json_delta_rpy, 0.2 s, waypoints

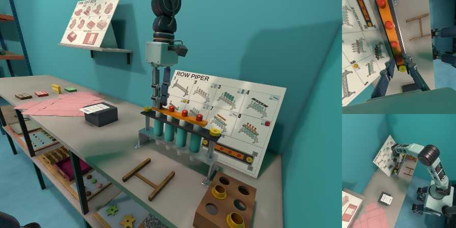R 497 -158 1001, 1 0 -100, -100 2 -1, 30. Base. Camera 89 -453 1165, 79 48 -39, 54 -83 8

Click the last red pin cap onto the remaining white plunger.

{"arm": {"position": {"x": 0.0, "y": 0.0, "z": 11.0}}, "base": {"forward": 0.0, "left": 0.1, "turn_left": 0.0}}
